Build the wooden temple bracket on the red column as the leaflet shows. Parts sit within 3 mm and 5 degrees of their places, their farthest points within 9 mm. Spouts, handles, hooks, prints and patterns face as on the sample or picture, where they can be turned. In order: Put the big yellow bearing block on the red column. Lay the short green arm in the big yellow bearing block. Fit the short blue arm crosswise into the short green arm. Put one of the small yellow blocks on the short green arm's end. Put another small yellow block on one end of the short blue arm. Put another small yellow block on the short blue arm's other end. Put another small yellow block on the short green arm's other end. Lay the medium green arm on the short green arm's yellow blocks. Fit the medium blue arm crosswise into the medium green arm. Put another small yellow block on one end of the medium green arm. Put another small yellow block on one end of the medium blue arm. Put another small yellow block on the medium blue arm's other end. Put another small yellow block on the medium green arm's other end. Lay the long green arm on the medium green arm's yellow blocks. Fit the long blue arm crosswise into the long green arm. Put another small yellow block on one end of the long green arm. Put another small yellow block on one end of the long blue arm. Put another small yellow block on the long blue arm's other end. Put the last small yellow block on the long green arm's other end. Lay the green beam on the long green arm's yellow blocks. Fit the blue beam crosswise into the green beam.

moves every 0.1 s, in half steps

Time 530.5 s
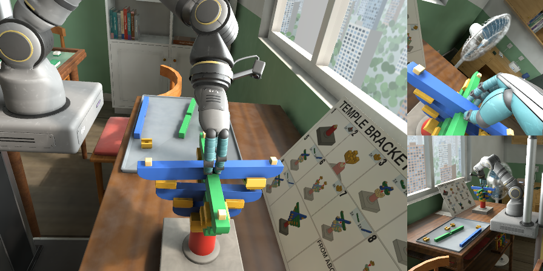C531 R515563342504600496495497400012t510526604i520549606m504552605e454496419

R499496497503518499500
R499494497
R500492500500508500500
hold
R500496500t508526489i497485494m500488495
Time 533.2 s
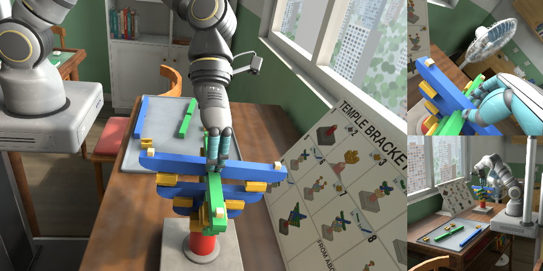C531 R515562342502600499504499400012t514526605i519550606m505550604e453495418

hold
hold
hold
Ri494486494
Rt502515495i497492497m500494497
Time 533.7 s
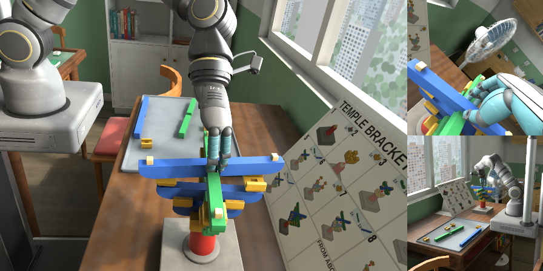C531 R515561342502600499504499400012t512526604i523549606m505551605e453495418

R499500502501502503500t501501500i501499500m500499500
R501500503502504504500t500499500i502500500m500501500
R501500503t500499500i501501500m500501500
hold
hold
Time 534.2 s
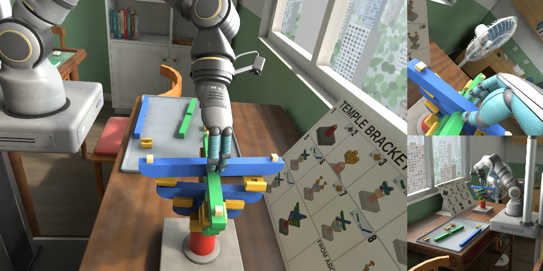C531 R515562343501600500502500400017t511523605i523551606m506553605e453495418

hold
hold
R498500499500508500500
R499498497503516499500t501501499m499500499
R499498497504522500500
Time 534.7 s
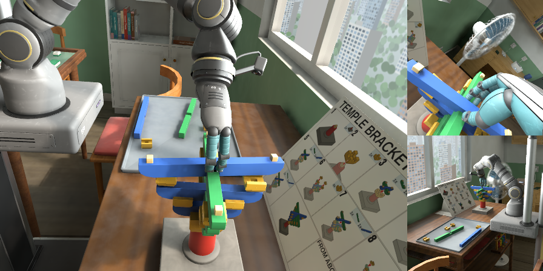C531 R515562343501600500499500400017t511523605i523551606m505553605e454496418

R499498497505522499500
R498500499503516499500t501502500i497496499m500501500
Rt501506499i496494498m500498499
Rt501510498i497493498m500496499
Rt502512497i498493498m500494498
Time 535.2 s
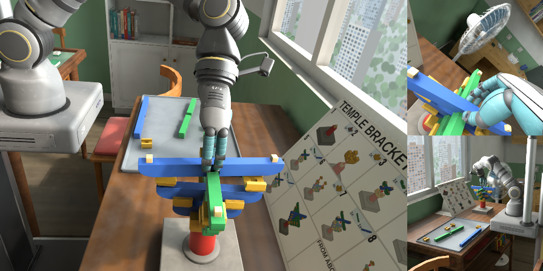C531 R515561342501600502488503401015t512524604i521549606m505553604e456498417

hold
Rt501508498i499495498m500497499
Rt500503500i500498500m500499500
R500500500500498500500t500499500i500501500m500501500
R493500500498486499500t500499500i500502500m500502500
R481500501497474501500t500498500i500502500m500502500
R460498497496468502500t500498500i500503500m500503500
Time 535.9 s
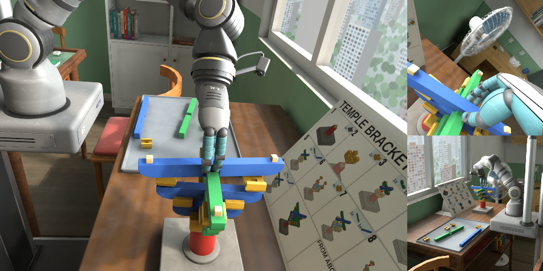C531 R514562342501600502495502400019t511522604i521551606m505555605e454496417

R441498493496470502500t500496500i500506499m500505500
R429504491497480501500t501497500i499509499m500503500
R423508489t501499500i499507499e453468509
R432512490t501500500e464476507
R445512491i500501500m500501500
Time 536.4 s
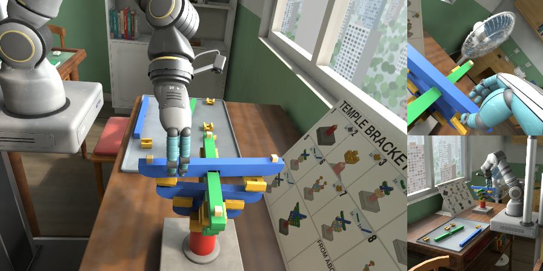C531 R501562341501600500509500400028t512519604i520559605m505559605e443488419

R466508494
hold
hold
hold
hold
R500500504
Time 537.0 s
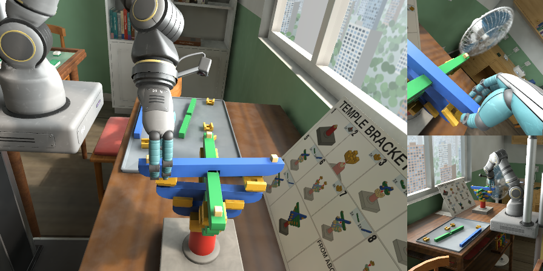C531 R495564340501600500509500400028t512519604i520560605m505560605e441486419

R499500509
R500500512
R501498514
R501498514
R501500514
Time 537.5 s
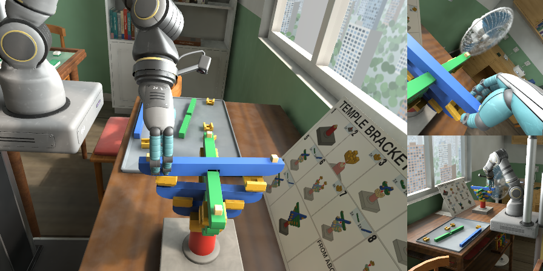C531 R495563343501600500509500400028t512519604i520560605m505560605e440486420

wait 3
Rm500499501
hold
R503498499
R509496493500498500500
R519494491499496502500
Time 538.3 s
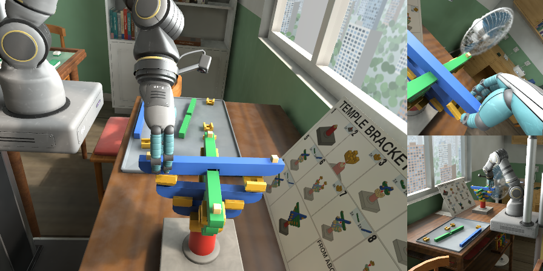C531 R496563343501600500509500400028t512519604i520560605m505560606e440486420

R543492493
R567490500
R582492506
R583496509
R569500508
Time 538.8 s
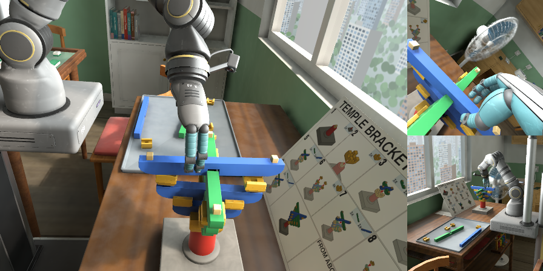C531 R509562343499600499510499401028t512519604i520560605m505559606e448491419

R551504504
R528504503
hold
hold
Rt501503500i500498500m500496499
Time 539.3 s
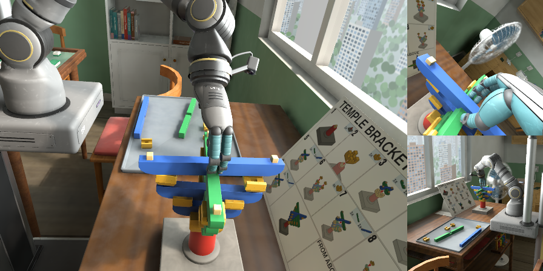C531 R515562344500600499510499401028t512519604i520560605m505559606e452494419

Rt501505500i500496500m500494499
R501500498i500496500
Rt500504500i500496500m500496500
Rt500504500i500496500m500501500
R500500500t500499500i499500500m501500500
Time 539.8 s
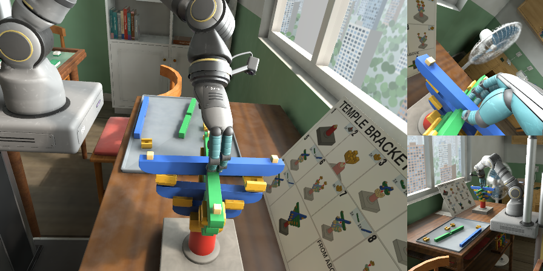C531 R515562344500600499510499401018t513524604i520555605m505554605e452494419

Rt501508497i499497499m500495498
Rt502518493i499492497m499491496
Rt502522491i499489496m499488495
Rt502520492
Rt502520492m500488495
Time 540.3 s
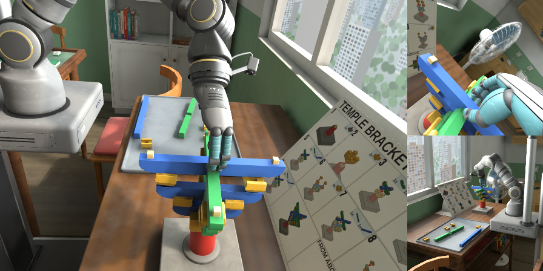C531 R515563344500600499510499401013t513528603i520553604m505553604e452494419

hold
Rt501519493m499489496
Rt501518493i499491497m499490496
Rt501516494i499492498m499491496
R500494500t501515495i499493498
R500490500t500514495m499492497
R499490497502504501500t500513496
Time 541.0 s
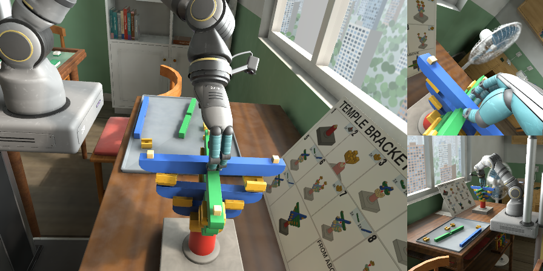C531 R515562344500600499510499401013t513527604i520553605m505552605e452494419

R501494494502508501500i499494498m500493497
R501498491503512502500
R502498492502512501500
R500500496t500513496
hold
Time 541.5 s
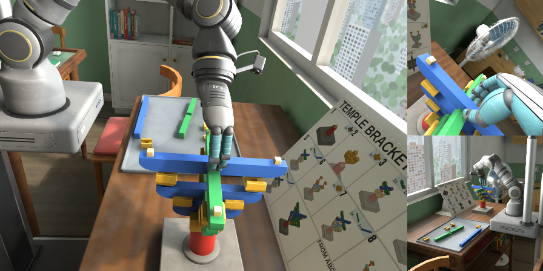C531 R515561343499600501503501400014t513527604i520553605m506553605e454496418

hold
hold
R501500498502504501500t501512496i499495499
R501500498503506502500
R502504497
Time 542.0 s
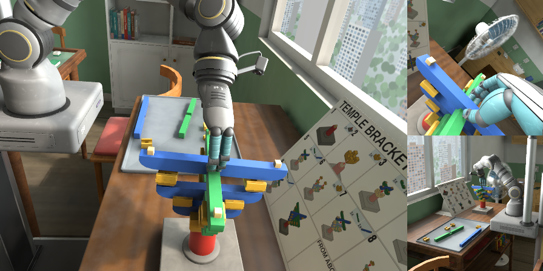C531 R516562343498600502501502400014t513527604i520553605m506552605e455496417

R501506498
R501506498
R500506500
hold
hold
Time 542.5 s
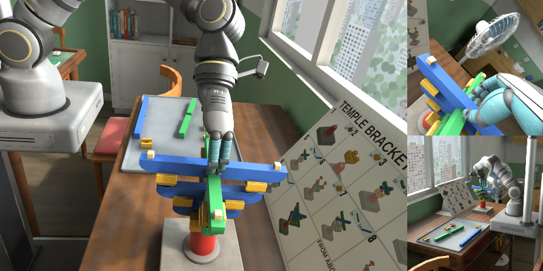C531 R515563343498600502500502400014t513527604i519553605m506552605e455497417

hold
Rt500509497i500497499m499496498
Rt500503499i500499499m500498499
R500498500t500499500i500501500m500501500
Rt500499500i500501500
R500496500499498497500t500498500i500502500m500502500
R497496501496498495500t500503500i500500501m500499500
Rt501512497i500495499m499494498
Rt502521493i499490497m499490496
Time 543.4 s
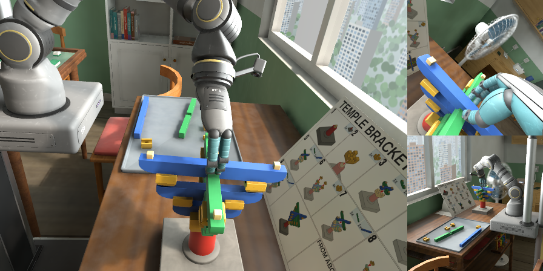C531 R515562343500600501501501400015t513526604i520554605m505553605e454496418

Rt502523491i498489496m499488495
Rt502520492i498491497m500490496
Rt502518493i499491497
Rt501517494i499492498m500491497
Rt501515495m499492497
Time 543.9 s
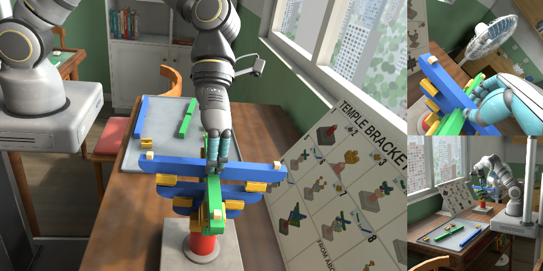C531 R515562343500600500501500400013t513528604i520553605m506553605e454496418

Rt501514495i499493498
Rt500512496i500494498m499493497
Rt500510497i500495499m500494498
R503500499502498504500t500509497
R504500498506496506500i499496499m500495498
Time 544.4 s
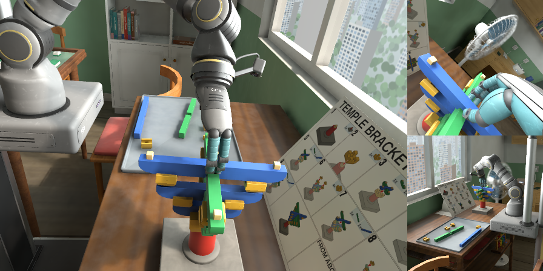C531 R515562343500600501502501400014t513527604i520553605m505553605e454496418

R504502498
Rt500509498
R500504500t500509497
R500504500t500510497
hold
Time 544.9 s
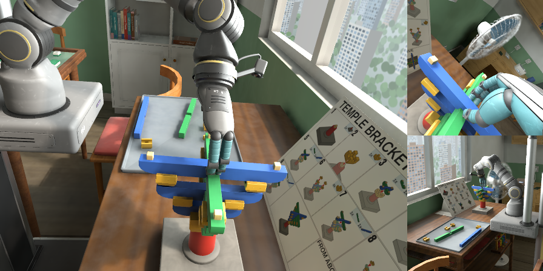C531 R515563343498600503503503400014t513527604i519553605m505553605e455497417

hold
R500500500t501511497i500495499m500494498
R500498500t501508498i500496499m500495498
Rt500503499i500499499m500498499
Rt500499500i499500500m500501500
Rt500499500i499501500m500501500
Rt500498500i500502500m500502500
Rt500498500i500503500m500502500
Rt500498500m500502500
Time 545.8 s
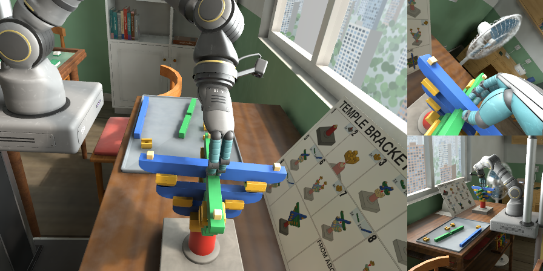C531 R515563343498600503503503400019t513524604i519556605m506555605e455496417

Rt500498500m500502500
R500498500t500498500
R500492500t500498500i501500500
R500486500
R501480498
R501480498500498500500
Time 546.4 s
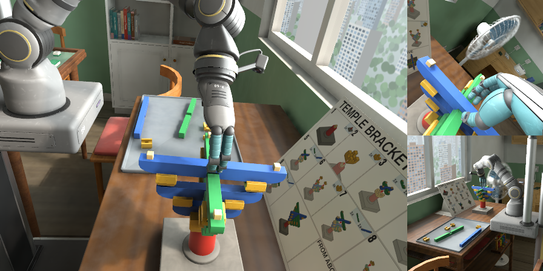C531 R515560343498600503503503400023t512522604i520557605m506557605e454496417

R501484498498486499500
R500492500498470499500
R497496501498450499500
R496500500500438500500
R496500500501432498500
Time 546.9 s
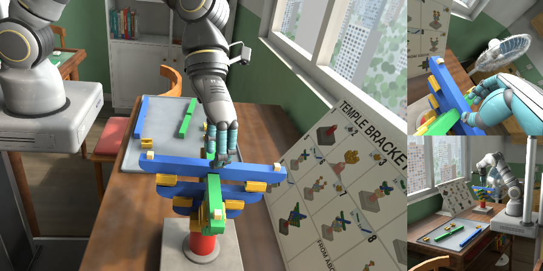C531 R515559343497600502527502404023t512522604i520557605m506557605e449491415

R497500501501430498500
R497498501499430497500
R498498499498430499500
R497498498499430497500
R497500498499430497500
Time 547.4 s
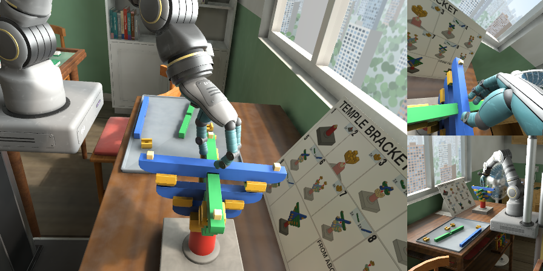C531 R515559343498600500572502430023t512522604i520557605m506557605e438486407

R496500500499430497500
R497500501498428499500
R497500501498428499500
R498502499499430497500
R498502499501436498500
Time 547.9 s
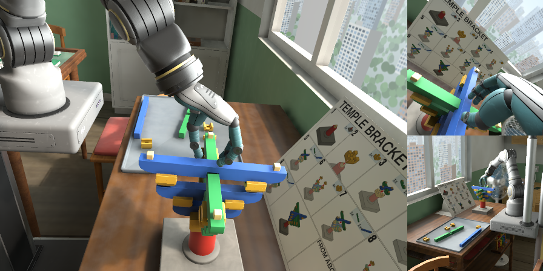C531 R514559343499600498597500475023t512522604i520557605m506557605e433486396

R498502499501446498500
R498502499500466500500
hold
R500500500500494500500
hold
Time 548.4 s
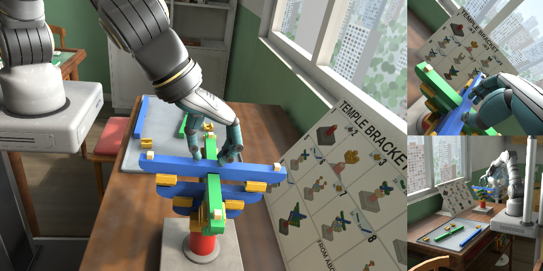C531 R513559343500600499600500500023t512522604i520557605m506557605e433488391

hold
hold
R503502499502500501500
R505504499
R505506499
R504510500502500501500
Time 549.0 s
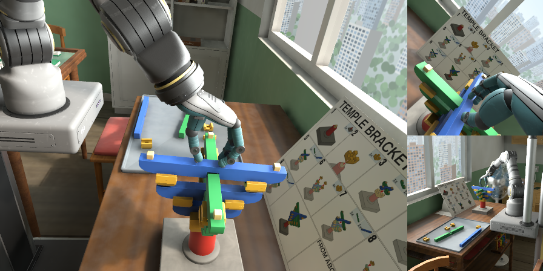C531 R514560342500600500600500500023t512521604i520557605m506557605e434489391

R502512501
R502514501
R502514501i500501500
Rt501500501
hold
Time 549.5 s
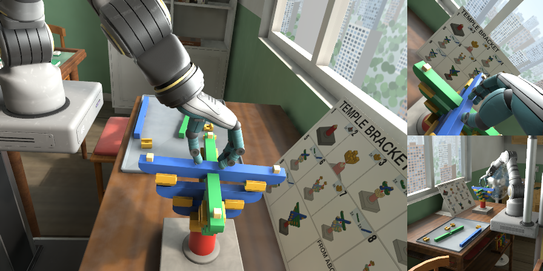C531 R514561342500600500600500500024t512521604i520557605m506557605e434489390

Ri500502501
hold
Rt502500500
R501510503504500500500
R501508503509500501500i501503501
R501512503t503500500
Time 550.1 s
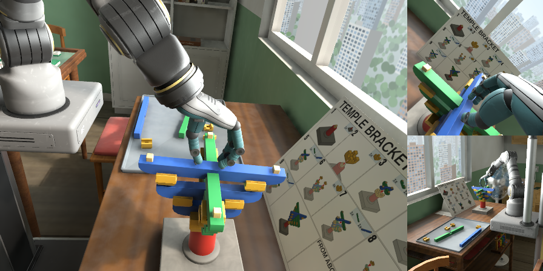C531 R514561342500600501600500500023t512521605i519557605m506557605e434490390

R501516503
hold
R502518504i501503500
hold
hold
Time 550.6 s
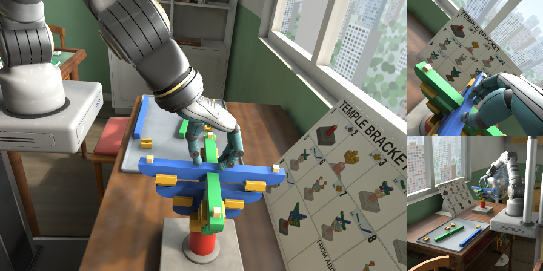C531 R514562343500600504600500500025t513521605i521559605m506557605e435490389

Rt503500500
hold
R501510503497500501500m500501501
R501514503491500499500i500501501m500502501
R502520501488500500500
R503526499t501500500i499500500
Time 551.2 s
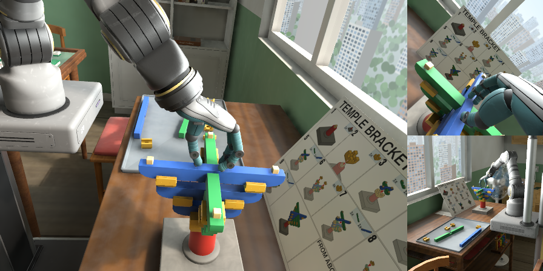C531 R514562343501600500600499500025t514521604i521559606m506557605e434490390

R503526499i499500500
hold
hold
R501524498
R501528498t501500501i500499500
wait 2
Rt500500501
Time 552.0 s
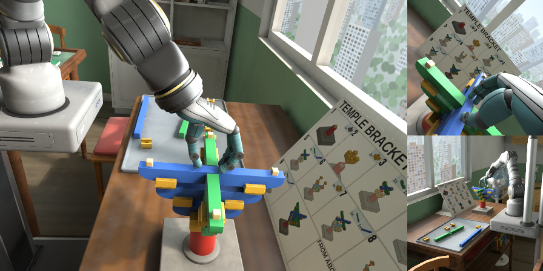C531 R514563343501600498600499500025t513521604i520559605m505558605e435490390

hold
hold
R501514498i499498500
R502498501500500500500
R501490510
R501484526t500499500i500499500m500502500
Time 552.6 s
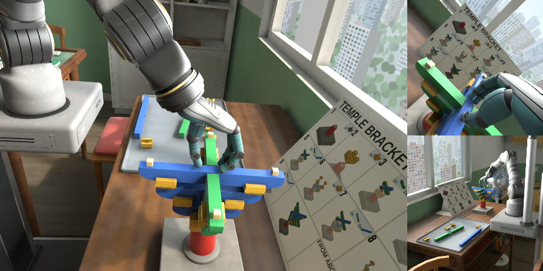C531 R514563343500600498600500500024t513521605i519557605m505558606e434489391

R503484555501498498500i501501500m500501500
R503492581503496499500i501502500
R504498595m500499500
R503502597
R502502583
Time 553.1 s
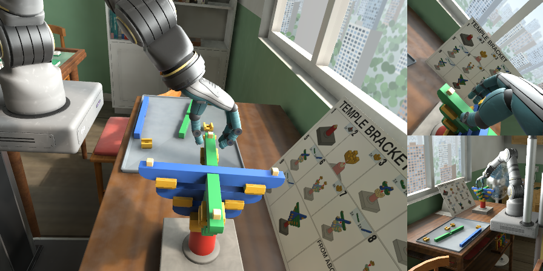C531 R515561359501600499600499502026t513520605i520559605m505559606e430484399

R503502562
R502502536
R502502517
hold
hold
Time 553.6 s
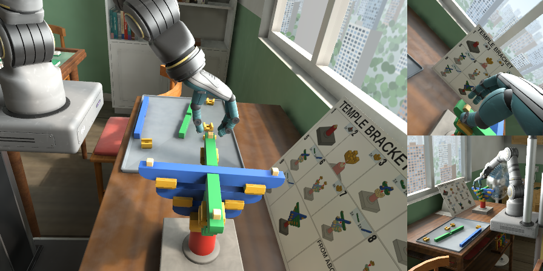C531 R515561367500600499600500502026t513520605i520559605m505558606e428483402

hold
R503512499502498501500
R504522500
R504528500
R503526499
R498518499
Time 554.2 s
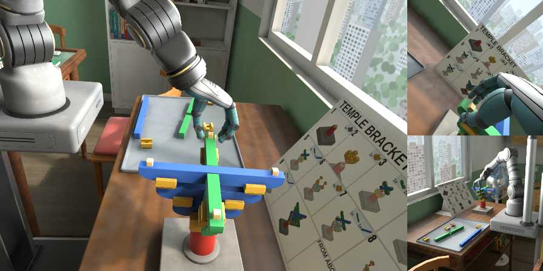C531 R515565367500600500600500503026t513520605i520559605m505558606e430484401

R494508499
R488502500
R485500498
R489500498
R494500499
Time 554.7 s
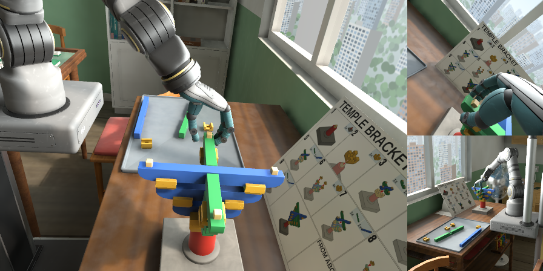C531 R513566367500600500600500503026t513520605i520559605m505559606e429483401

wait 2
Rm500500499
hold
R498500499
R496500500
hold
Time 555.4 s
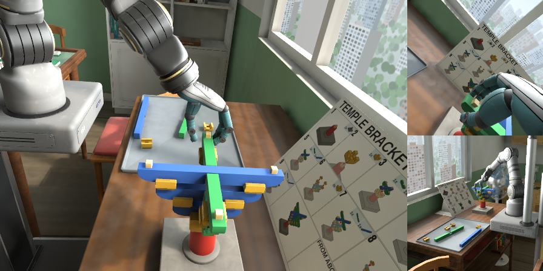C531 R512566367500600500600500503027t513520605i520559605m506559605e428483401

Rm500499500
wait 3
R498500499
hold
hold
Rm500498500
hold
hold
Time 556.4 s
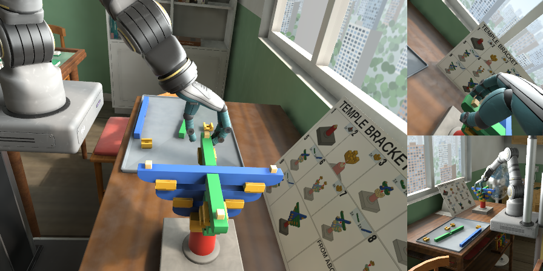C531 R512566367500600500600500503026t513520605i520559605m506559605e428483401

R512500500
R522498502m499499500
R522494502
R513488501m500501500
R505476499
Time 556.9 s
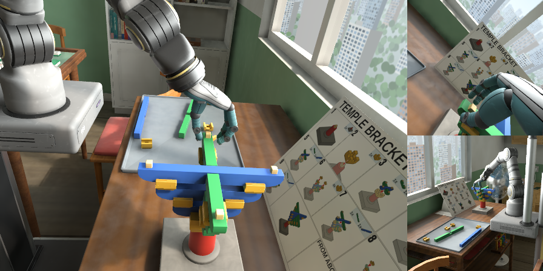C531 R515565367500600500600500503026t513520605i520559605m505558605e430484401

R503468499
R503474499
hold
hold
hold
R504484509
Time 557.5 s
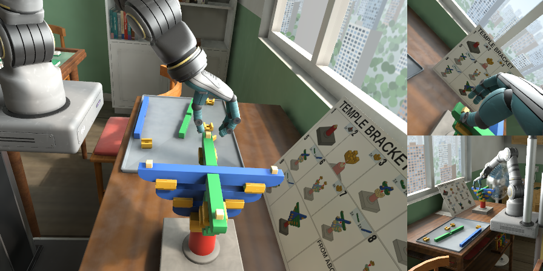C531 R515561367500600500600500503027t513520605i520559605m505559605e429483402

R510476522500504500500t500498500i500501500m500502500
R522496550498516499500t500493500i500507500m500507500
R531532574497528501500m500507500
R533562589495538501500
R530572592494544503500
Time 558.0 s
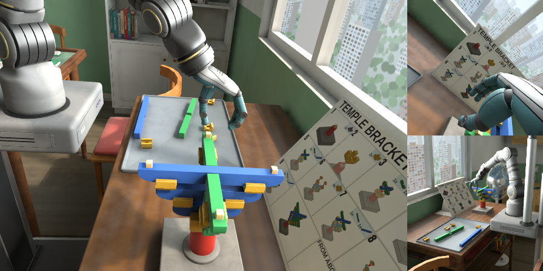C531 R519564378499600498599501489039t513514605i520565606m505565605e429482407

R514572591492546502500
R497566589493548500500
R481562588493548500500e519508595
R461558591493552500500e508510600
R445558590492558502500e499516604
